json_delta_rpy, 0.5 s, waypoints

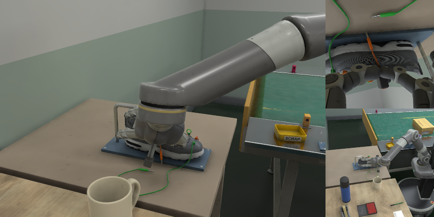R 666 160 82, 43 -63 -65, 90 35 26, 0, tips 0 -11 158, 30 101 174, 0 7 161, -30 100 175. Camera 279 761 452, 49 -79 -37, -85 -53 1

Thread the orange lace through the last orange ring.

{"arm": {"position": {"x": 51.6, "y": 40.7, "z": 2.0}, "rotation": {"roll": 20.2, "pitch": 12.1, "yaw": 6.6}, "thumb": {"thumb_x": 0.0, "thumb_y": 5.1, "thumb_z": -3.4}, "index": {"index_x": 0.0, "index_y": -4.1, "index_z": 2.1}, "middle": {"middle_x": 0.0, "middle_y": -11.7, "middle_z": -6.8}, "ring": {"ring_x": 0.0, "ring_y": -4.8, "ring_z": 1.4}}}
